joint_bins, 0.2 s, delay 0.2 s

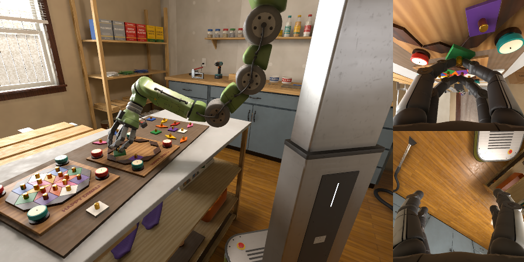R joints 44 -39 84 72 106 164 -28, 315 -425 147, 0 0 -100, 0 100 0, 126, tips 18 -74 147, 18 74 147, -18 74 147, -18 -74 147. L joints 69 6 21 85 114 110 106, 139 711 87, -36 47 -81, -80 -60 0, 8, tips 19 13 146, 18 -11 147, -18 -7 146, -18 5 146. Torso joints 764. Base. Camera -613 558 442, 91 -19 -37, -20 -98 2

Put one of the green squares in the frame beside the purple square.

128 128 128 128 128 128 128 255 128 128 128 128 128 128 128 128 128 128 128 128 127 128 126 127 130 124 132 0 128 130 130 128 123 130 128 124 130 128 133 131 128 128 128 128
